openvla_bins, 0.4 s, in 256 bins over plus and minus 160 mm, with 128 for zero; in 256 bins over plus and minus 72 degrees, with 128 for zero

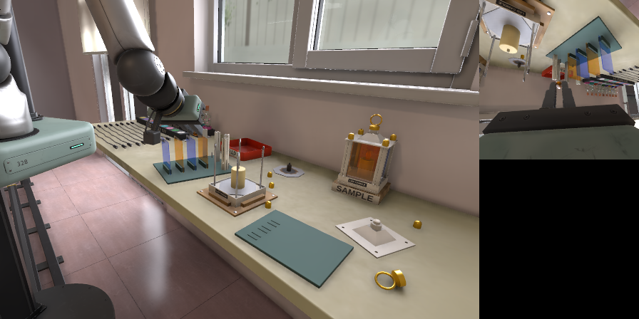R -112 -74 643, 26 33 91, -96 -4 29, 11. Base. Camera 1052, 5 -94 -33

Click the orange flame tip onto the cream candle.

147 120 122 93 123 110 0 128 128 128
